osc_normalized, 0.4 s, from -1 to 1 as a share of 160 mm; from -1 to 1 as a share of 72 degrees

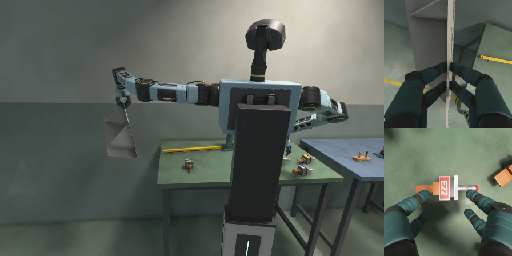R 510 -320 93, 40 -11 -91, -27 -96 0, 57, tips 19 -37 131, 19 37 131, -19 37 131, -19 -37 131. L 369 754 408, 36 10 -93, 47 -88 8, 0, tips 19 8 129, 19 -5 130, -19 -5 130, -19 8 131. Base. Camera -892 198 697, 95 8 -31, 10 -99 3

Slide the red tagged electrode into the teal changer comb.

[0.088, -0.031, -0.194, 0.000, 0.000, 0.000, -0.03, 0.000, 0.000, 0.000, 0.000, 0.000, 0.000, 0.000, 0.000, 0.000, 0.000, 0.000, 0.000, 0.000, 0.000, 0.000, 0.000, 0.000, 0.000, 1.00, 0.000, 0.000, 0.000, 0.000, -0.007, 0.007, 0.000, 0.000, 0.000, 0.000, 0.000, -0.006, 0.000, 0.000, 0.000]
